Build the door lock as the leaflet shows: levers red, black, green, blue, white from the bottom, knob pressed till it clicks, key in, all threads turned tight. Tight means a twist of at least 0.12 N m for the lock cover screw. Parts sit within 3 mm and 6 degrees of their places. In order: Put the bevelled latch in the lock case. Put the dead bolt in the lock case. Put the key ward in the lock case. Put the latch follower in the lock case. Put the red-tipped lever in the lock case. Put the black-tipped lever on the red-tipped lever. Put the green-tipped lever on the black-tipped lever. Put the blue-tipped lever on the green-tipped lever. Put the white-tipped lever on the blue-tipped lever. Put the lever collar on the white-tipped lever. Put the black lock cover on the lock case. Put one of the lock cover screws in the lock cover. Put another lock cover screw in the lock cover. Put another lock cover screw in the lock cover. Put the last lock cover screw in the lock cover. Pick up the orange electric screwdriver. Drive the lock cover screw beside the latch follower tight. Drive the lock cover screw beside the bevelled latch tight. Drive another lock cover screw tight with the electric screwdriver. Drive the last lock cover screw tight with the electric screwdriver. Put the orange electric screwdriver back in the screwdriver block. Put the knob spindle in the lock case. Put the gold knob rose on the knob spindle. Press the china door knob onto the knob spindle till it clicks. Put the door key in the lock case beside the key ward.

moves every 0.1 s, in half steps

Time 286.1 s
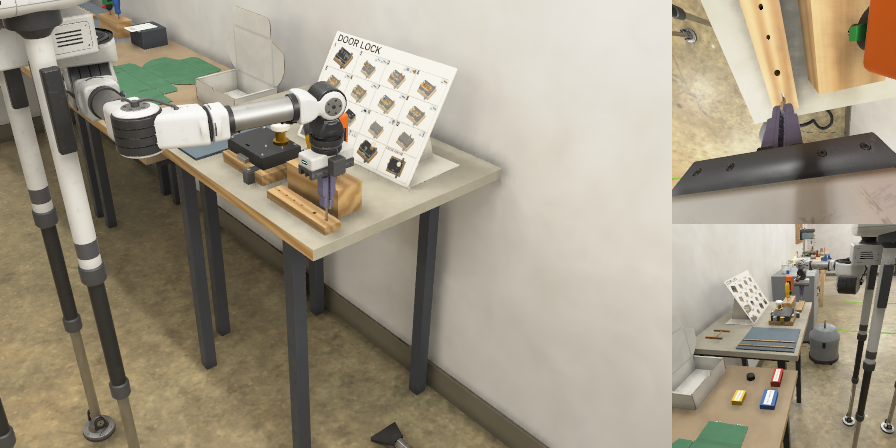C531 R497686585500600500578500563004e412629554

hold
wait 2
R500484500
R500464500
R500430500
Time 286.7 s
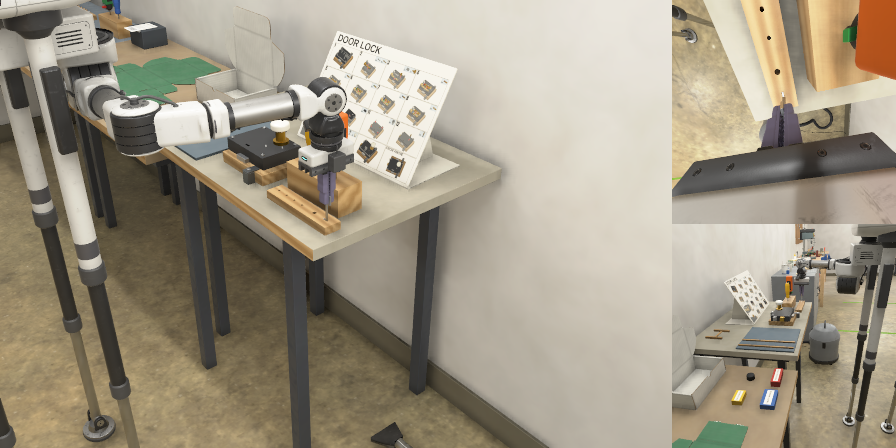C531 R497683585500600500578500563004e412627554

R499402502
R492384514
R480388530
R458420561
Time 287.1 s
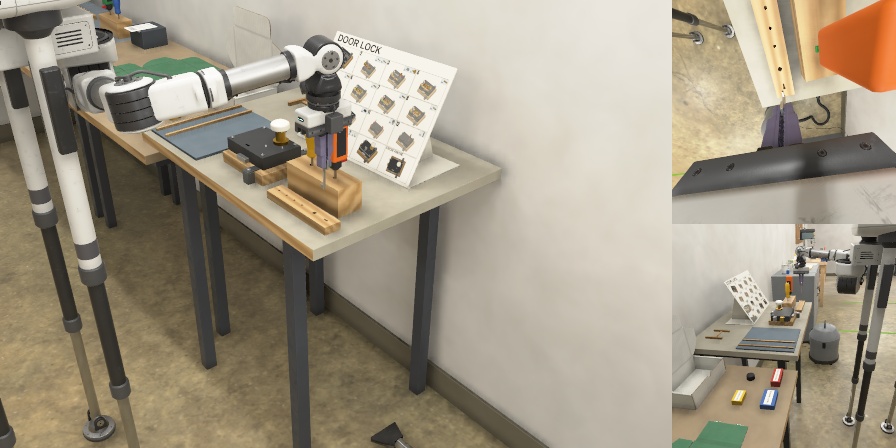C531 R495661588500600500578500563004e411616556

R441458588
R430488605
R429504610
R429510610
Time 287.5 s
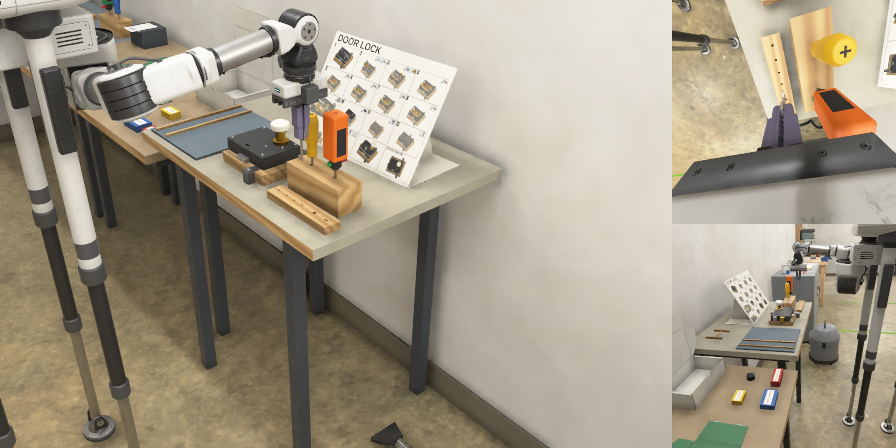C531 R482656608500600499578500563004e409612556

R428510611
R428510611
R426510610
R428510608
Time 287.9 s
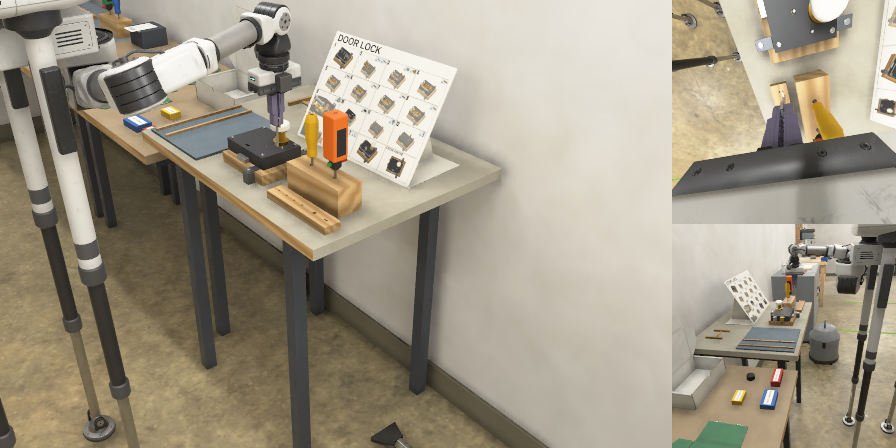C531 R467657631500600500578500563004e413609559

R428510608
R429514610
R433522605
R449540580
